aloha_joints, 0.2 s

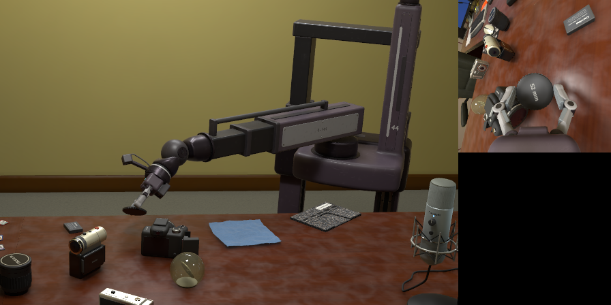R joints 32 86 106 19 -37 23, 774 -401 69, 78 -25 -58, -61 -53 -59, 59. Torso joints 431. Camera 2344 286 767, -92 -26 -30, -29 96 6
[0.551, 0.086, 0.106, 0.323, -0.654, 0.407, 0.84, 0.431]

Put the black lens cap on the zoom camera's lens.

[0.566, 0.081, 0.102, 0.523, -0.669, 0.625, 0.76, 0.431]
